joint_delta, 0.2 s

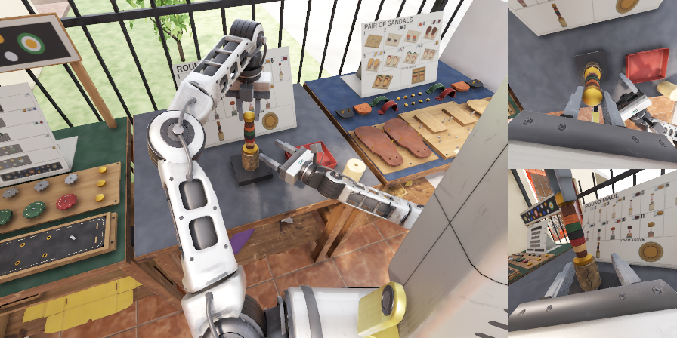R joints 54 14 -71 93 -11 -22 -116, 537 148 120, 64 77 -1, 77 -64 0, 68. L joints 120 23 -113 52 -63 99 21, 558 214 237, 0 0 -100, -9 -100 0, 33. Torso joints 350. Base. Camera 16 188 666, 63 2 -77, 1 -100 -1

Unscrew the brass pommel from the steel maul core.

L506497480497520493768467 B500500500
